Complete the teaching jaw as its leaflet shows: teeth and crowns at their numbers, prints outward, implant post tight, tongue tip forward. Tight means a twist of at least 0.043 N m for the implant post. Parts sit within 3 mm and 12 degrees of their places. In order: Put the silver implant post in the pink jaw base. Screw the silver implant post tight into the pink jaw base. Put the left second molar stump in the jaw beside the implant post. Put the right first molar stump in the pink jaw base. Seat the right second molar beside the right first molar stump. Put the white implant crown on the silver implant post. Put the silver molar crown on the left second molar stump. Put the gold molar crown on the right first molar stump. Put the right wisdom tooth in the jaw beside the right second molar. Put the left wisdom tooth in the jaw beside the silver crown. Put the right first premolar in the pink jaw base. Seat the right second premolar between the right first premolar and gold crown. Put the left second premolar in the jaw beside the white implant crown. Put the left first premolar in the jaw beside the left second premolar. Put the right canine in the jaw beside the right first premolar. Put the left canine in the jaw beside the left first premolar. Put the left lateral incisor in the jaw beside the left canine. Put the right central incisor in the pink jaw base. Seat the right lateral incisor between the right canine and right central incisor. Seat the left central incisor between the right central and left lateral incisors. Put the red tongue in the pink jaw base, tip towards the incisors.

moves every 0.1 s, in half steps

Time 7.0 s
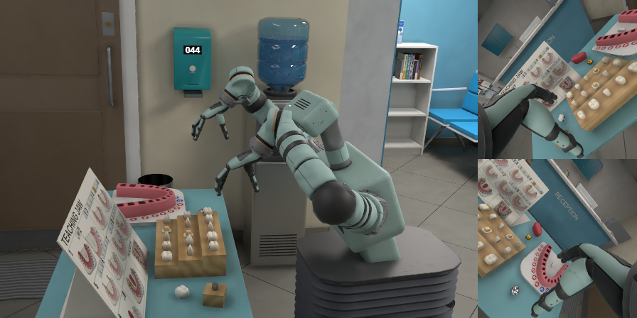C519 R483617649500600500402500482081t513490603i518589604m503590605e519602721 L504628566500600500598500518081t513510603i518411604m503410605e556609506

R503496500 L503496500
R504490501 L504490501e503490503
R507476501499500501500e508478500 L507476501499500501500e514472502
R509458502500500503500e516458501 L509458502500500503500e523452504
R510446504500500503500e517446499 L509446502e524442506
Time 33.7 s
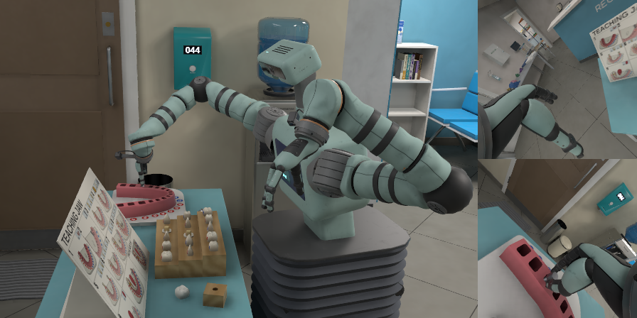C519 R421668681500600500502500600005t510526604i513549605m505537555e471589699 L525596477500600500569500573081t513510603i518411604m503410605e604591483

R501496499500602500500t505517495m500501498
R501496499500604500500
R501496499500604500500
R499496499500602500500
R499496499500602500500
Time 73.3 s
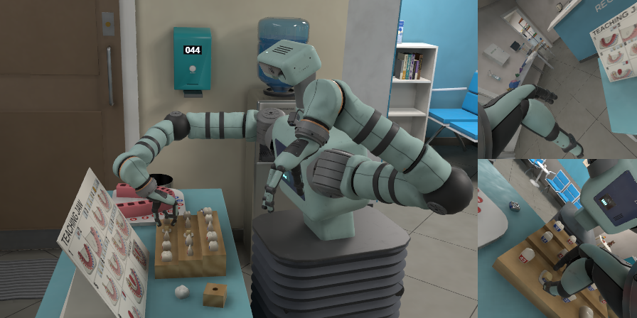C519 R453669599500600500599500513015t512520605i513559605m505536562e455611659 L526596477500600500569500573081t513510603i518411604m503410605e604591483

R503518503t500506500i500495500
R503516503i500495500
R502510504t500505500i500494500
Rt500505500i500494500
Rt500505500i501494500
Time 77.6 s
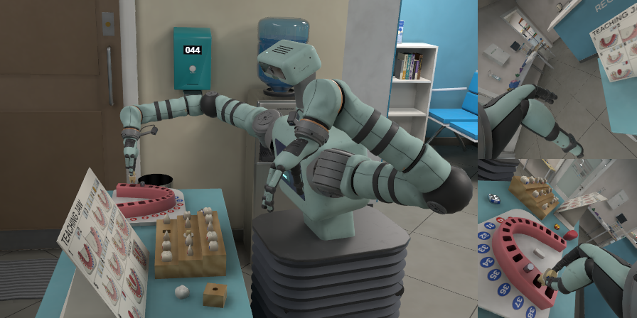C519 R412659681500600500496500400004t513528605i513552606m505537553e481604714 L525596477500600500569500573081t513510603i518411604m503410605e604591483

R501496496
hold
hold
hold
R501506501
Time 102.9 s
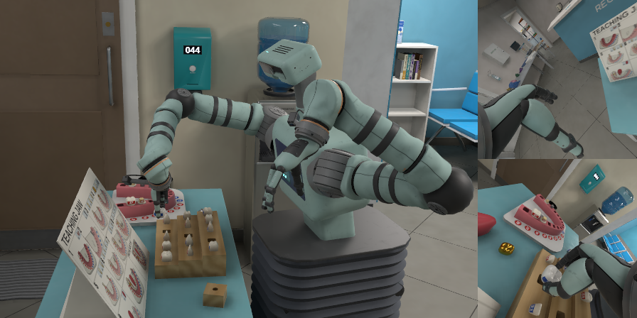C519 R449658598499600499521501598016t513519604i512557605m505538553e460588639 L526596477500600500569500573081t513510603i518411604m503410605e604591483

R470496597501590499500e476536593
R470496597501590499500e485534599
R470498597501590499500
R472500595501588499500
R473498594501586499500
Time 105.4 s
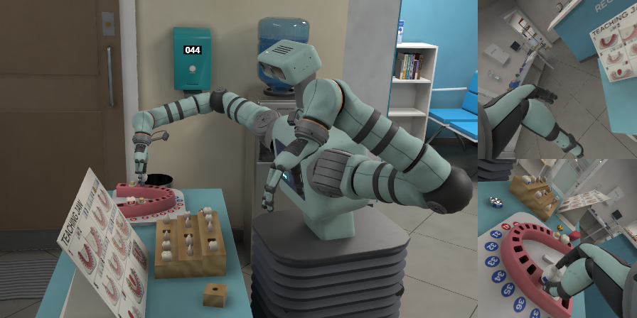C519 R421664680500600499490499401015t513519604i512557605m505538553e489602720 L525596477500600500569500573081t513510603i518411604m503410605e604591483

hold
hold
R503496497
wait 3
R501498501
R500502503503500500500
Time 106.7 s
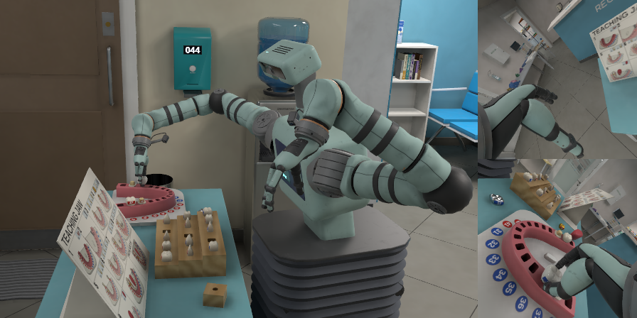C519 R421666680500600500490500400015t513519604i512557605m505538553e488603720 L525596477500600500569500573081t513510603i518411604m503410605e604591483

R503508500
R503508500
R503508500
R501504499
hold
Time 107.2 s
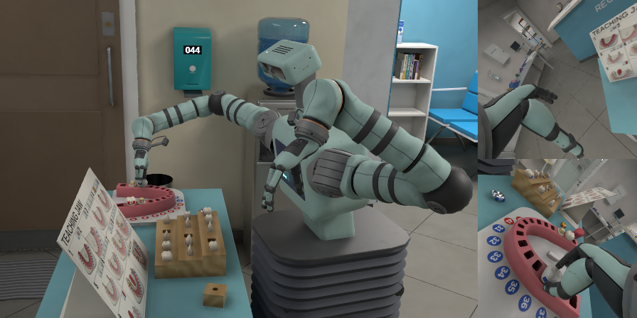C519 R421669680500600500490500401015t513519604i512557605m505538553e488604719 L525596477500600500569500573081t513510603i518411604m503410605e604591483

R503496500
hold
hold
hold
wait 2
R501498499500498500500t500512498i502488497
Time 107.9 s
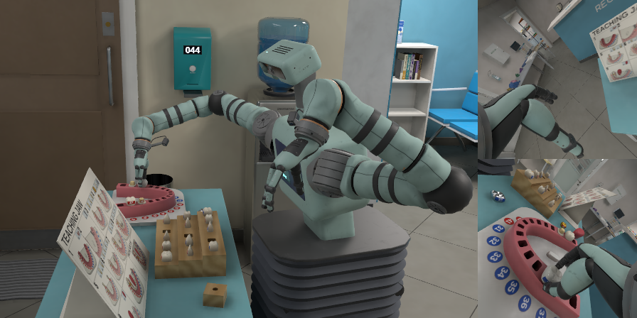C519 R421669680500600500490500401015t513519604i512557605m505538553e488604719 L525596477500600500569500573081t513510603i518411604m503410605e604591483

Rt500502500i500498500
Rt500499500i500501500
R501496501t500499500i500502500
Rt500499500i500502500
R501494501t500498500i500502500
R503478500t500493500i500508500m500499503
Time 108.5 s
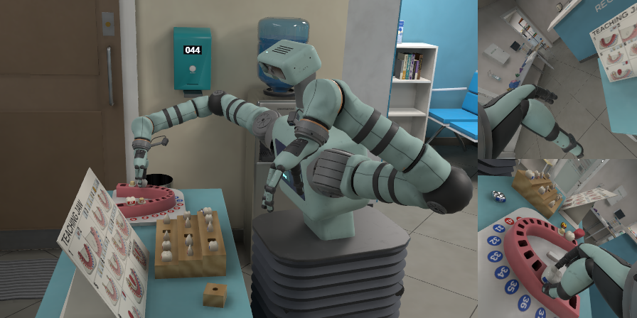C519 R421669680500600500491500400020t513516604i512560606m505538553e488604719 L525596477500600500569500573081t513510603i518411604m503410605e604591483

R508460497500496500500m500499506
R534454482500476500500t500496500m500499506
R563456468500452500500m500500505
R589470454499436499500m500500504
R604488446499430499500
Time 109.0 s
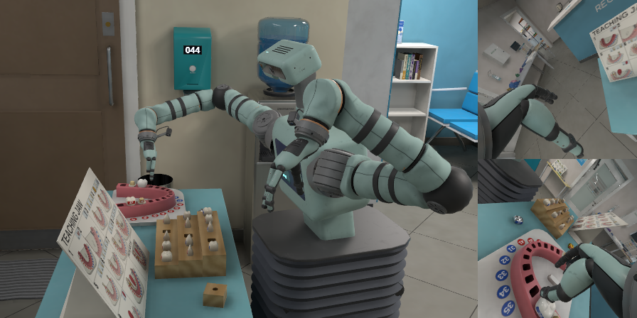C519 R433659673499600500522500403028t512511604i512567606m505536560e491599721 L526596477500600500569500573081t513510603i518411604m503410605e604591483

R611496444499430499500m500500502
R613502442500430497500
R611508444500430497500
R609514444499430499500
R598526450499434499500
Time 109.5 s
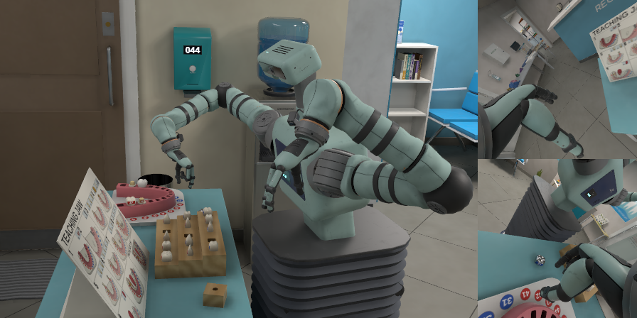C519 R463661658499600500578501437028t512511604i512567606m505536562e492598721 L526596477500600500569500573081t513510603i518411604m503410605e604591483

R583540458500442497500
R554548473500460497500
R529550486499476499500
R514538494499488499500
R506522500
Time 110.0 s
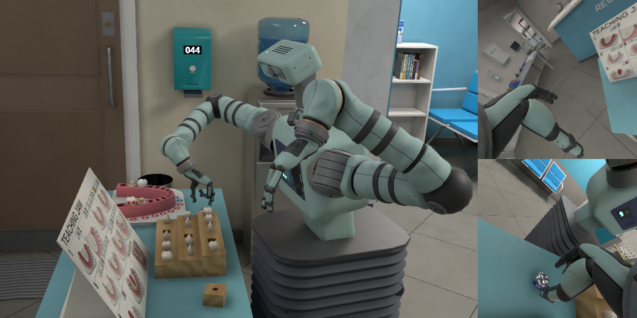C519 R476673651500600500594500466028t512511604i512567606m505536562e485607717 L525596477500600500569500573081t513510603i518411604m503410605e604591483

R503510500
hold
hold
R501496501
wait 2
R500498503
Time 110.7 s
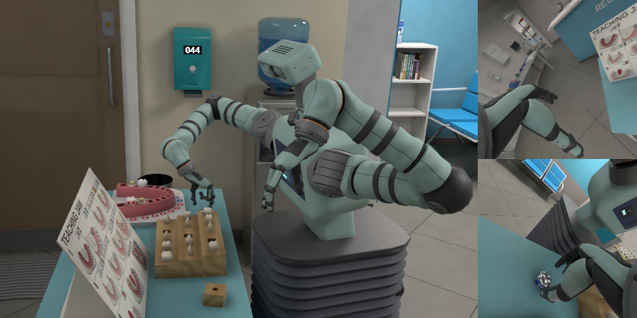C519 R476675651500600500594499466028t512511604i512567606m505536562e484607717 L525596477500600500569500573081t513510603i518411604m503410605e604591483

hold
hold
hold
R503516500501510501500t500505500i500494500
R504532498501520501500
R503530500499514501500t500505500i500494500
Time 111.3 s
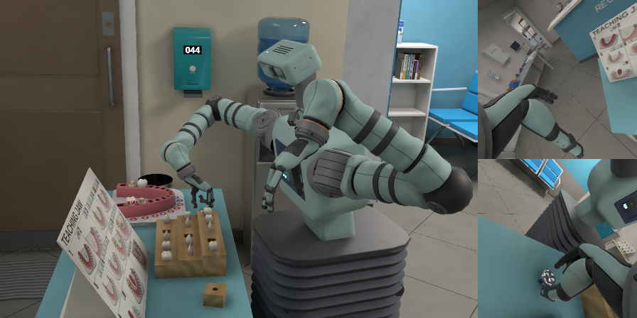C519 R476679651500600500591500459024t513514604i512563606m505536562e485609717 L525596477500600500569500573081t513510603i518411604m503410605e604591483

R501520501t500504500i500493500
R501508501t500504500i500493500
Rt500504500i500493500
Rt500504500i501492500
Rt501506499i502491498
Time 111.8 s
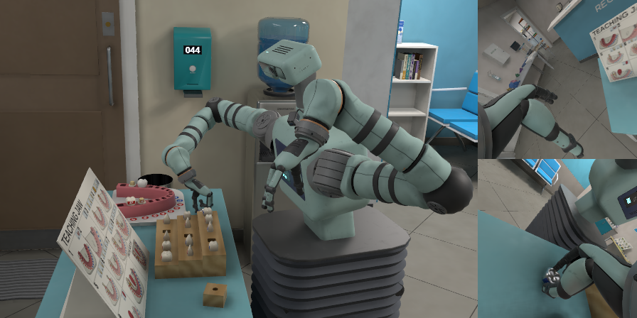C519 R476682651500600500591500458017t513517605i512557606m505536562e485610718 L525596477500600500569500573081t513510603i518411604m503410605e604591483

Rt501513497i502485495m500500498
Rt502520494i503481492m500500497
Ri503482493
Rt502522494i504481493m500500497
Ri503481493m500500497
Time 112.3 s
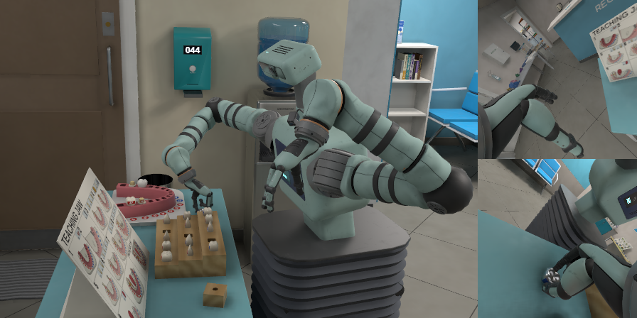C519 R476682651500600500591500458015t513518604i514554605m506536559e485610718 L525596477500600500569500573081t513510603i518411604m503410605e604591483

hold
R501496501
R501480501t502521494m500500497
R499458501500502500500
R489432506500510500500
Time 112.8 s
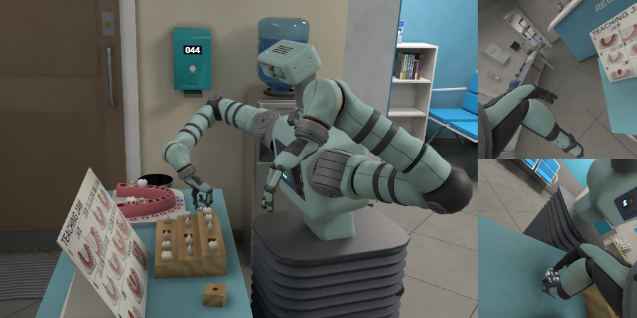C519 R476678651499600500590500457015t513518604i513554605m506537555e486608718 L525596477500600500569500573081t513510603i518411604m503410605e604591483

R475412513500518500500
R448418526500532500500m500501498
R421436537500544500500
R406456545499550499500
R398472548500552500500
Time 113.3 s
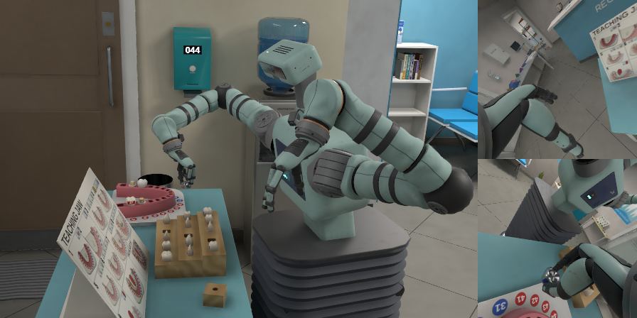C519 R459659659500600499572500430015t513518604i513554605m506537553e492598721 L526596477500600500569500573081t513510603i518411604m503410605e604591483

R395484549500550500500e488500492
R394490550500550500500e482506490
R394494550501552501500e475520489
R397498550501552501500e472524486
R405504547501550501500
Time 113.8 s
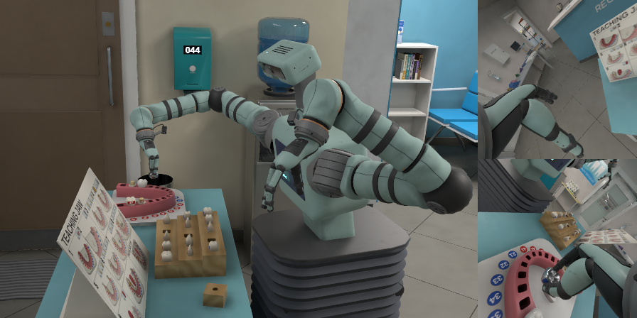C519 R430657672501600499531499405015t513518604i513554605m506538552e487601718 L525596477500600500569500573081t513510603i518411604m503410605e604591483

R415510542503546503500
R430512534502540504500
R449518524500532503500
R471518514501520501500
R489516506503510503500
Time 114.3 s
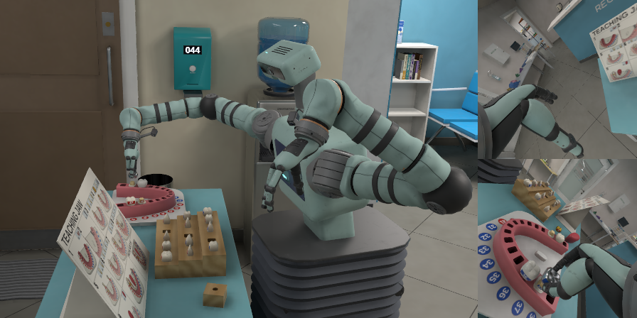C519 R413661680501600499499499400015t513518604i513554605m506538552e481607714 L525596477500600500569500573081t513510603i518411604m503410605e604592483

R499508501
hold
hold
R501500501
R501502501
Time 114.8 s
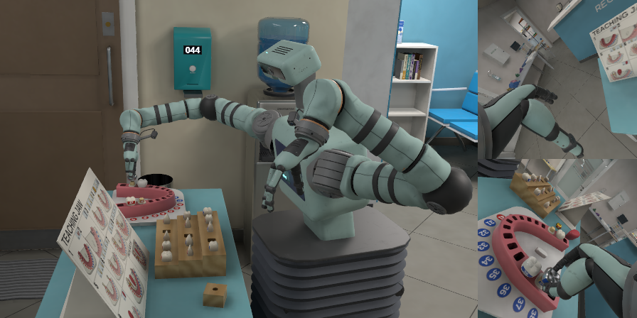C519 R412663680500600500497500400015t513518604i513554605m506538552e481607714 L525596477500600500569500573081t513510603i518411604m503410605e604592483

R501504501499502501500
R501506501
R503508500500500500500
R501508499
R501508499
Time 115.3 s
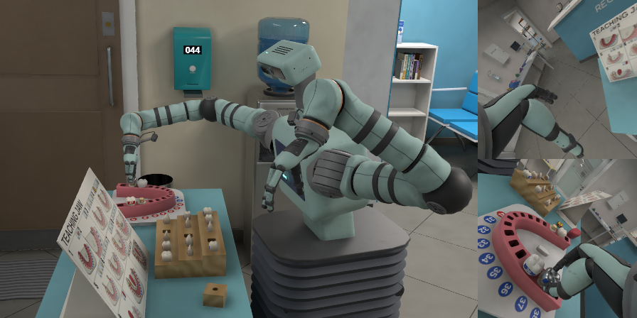C519 R412666680500600500496500400015t513518604i513554605m506538552e481608714 L525596477500600500569500573081t513510603i518411604m503410605e604592483

R503508500
R503508500
R503508500
hold
hold
Rt502516497i503485496
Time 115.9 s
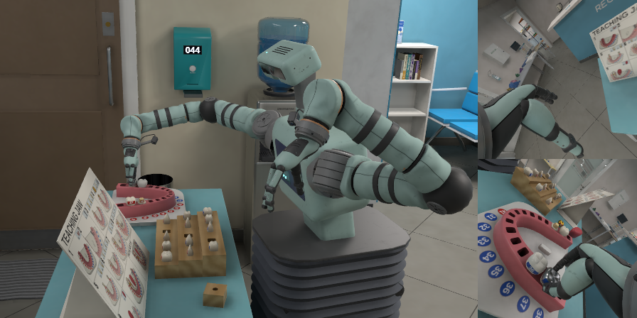C519 R412668680499600500496500400015t513518604i513554605m506538552e481610714 L526596477500600500569500573081t513510603i518411604m503410605e604592483

R501500501500498500500t501505499i501495499
Rt500499500i500501500
hold
R503498500t500498500i500501500
R503494500t500498500i500502500
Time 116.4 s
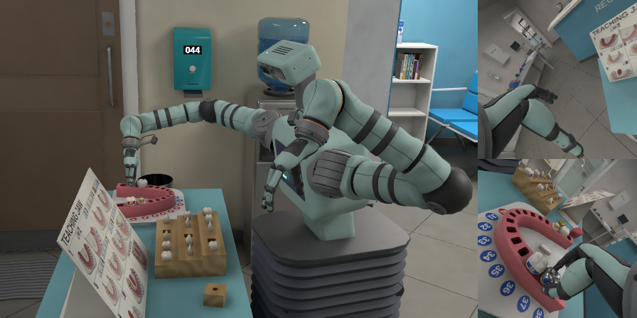C519 R412668680500600500497500400019t513516604i513557606m506538552e480610714 L525596477500600500569500573081t513510603i518411604m503410605e604592483

R503478500t500495500i500507500m500500502
R504460493t500492500i500512500m500499505
R507450458500496500500t500494500i500509500m500500506
R512448423500488500500t500498500m500500505
R517462397499484499500t500501500m500500505
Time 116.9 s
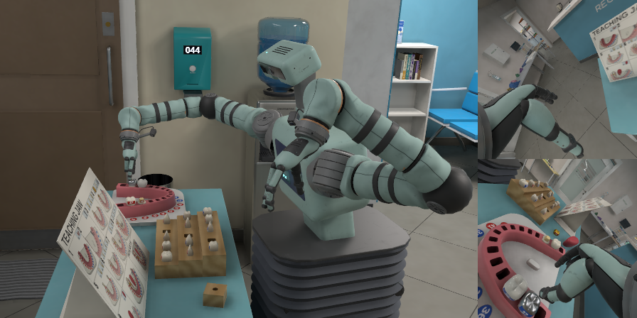C519 R414658669499600500503500400030t513510604i512568606m506537559e480606713 L526595477500600500569500573081t513510603i518411604m503410605e604592483

R520480384499484499500
R521490380500484500500m500500503
R520494378500486500500
R521498377497486500500
R521504380497484500500
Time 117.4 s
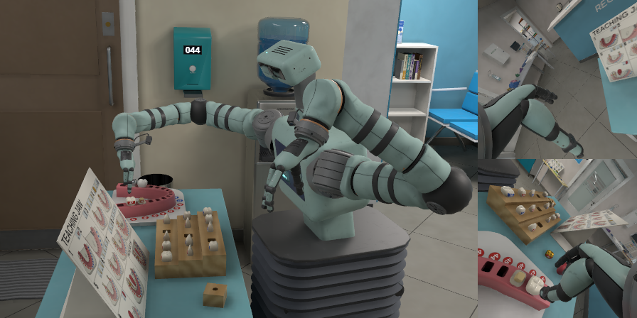C519 R419657635500600500518500402029t513511604i512568606m506537562e471609703 L525596477500600500569500573081t513510603i518411604m503410605e604592483

R520512381499484501500
R520520384499486501500
R518534398500486500500
R514548418499488501500
R510556450499492501500
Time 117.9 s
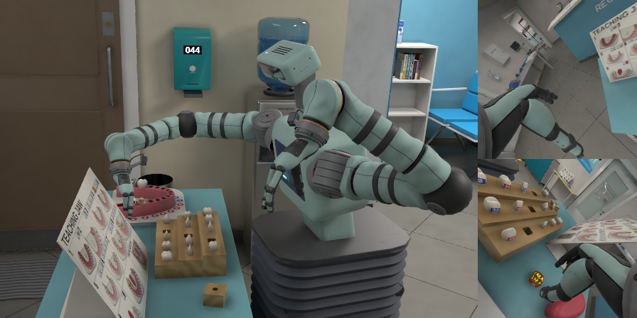C519 R424666607500600500531500405029t513511604i512568606m506537562e461616685 L525596477500600500569500573081t513510603i518411604m503410605e604592483

R506554478
R502540494497498500500
R503524500
R503510503
hold
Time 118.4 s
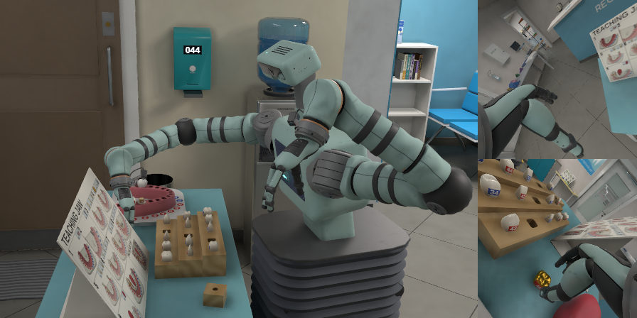C519 R424675605500600499532499405029t513511604i512568606m506537562e460622682 L526596477500600500569500573081t513510603i518411604m503410605e604592483

hold
R500516503501502501500t500503500i500497500
R499534504501504501500t500505500i500494500
R500532503
R501520501t500505500i500494500
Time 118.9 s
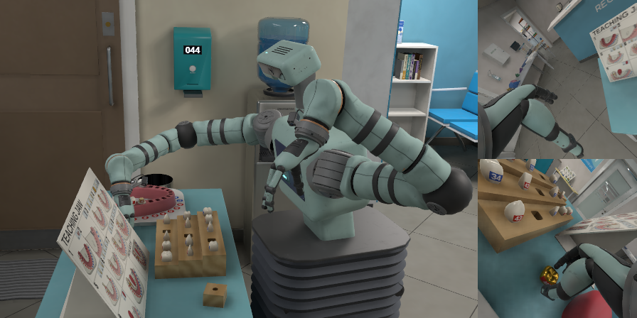C519 R424681605500600500530500405023t513515605i513563606m506537562e461624682 L525596477500600500569500573081t513510603i518411604m503410605e604592483

R501508501t500504500i500493500
Rt500504500i500493500
Rt499504500i500493500
Rt500503500i501495499
Rt501510498i502488497m500500498
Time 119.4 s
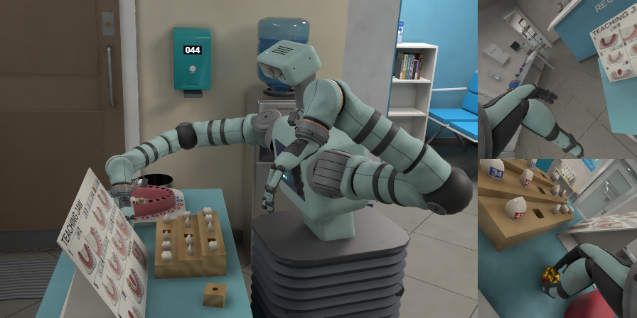C519 R424682605499600500530500405017t513517605i513557606m506537562e461625682 L526596477500600500569500573081t513510603i518411604m503410605e604592483

Rt502518496i503482494m500500497
Rt502520494i503481493
Rt502522494i503480493m500500497
Rt502521494m500500497
hold
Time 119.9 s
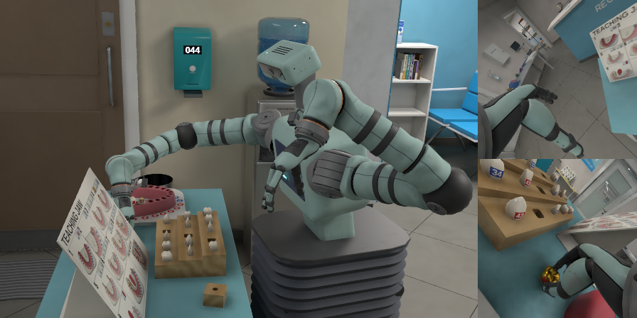C519 R424682605499600500530500405016t513518605i514556606m506537558e461625682 L526596477500600500569500573081t513510603i518411604m503410605e604592483

R501496501m500500497
R501480501
R502460504500494500500
R502436510500474500500m500500498
R504422517500450500500
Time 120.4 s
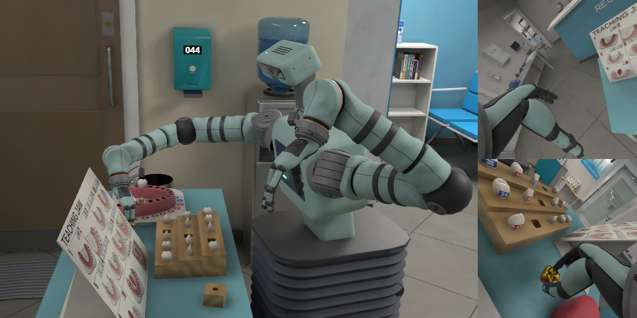C519 R424672607499600500543501410015t513518604i514556606m506537555e460621681 L526596477500600500569500573081t513510603i518411604m503410605e604592483

R504434525501432499500
R503454530501422499500m500501498
R505468531501418499500
R505476534501416499500
R505480537500416500500
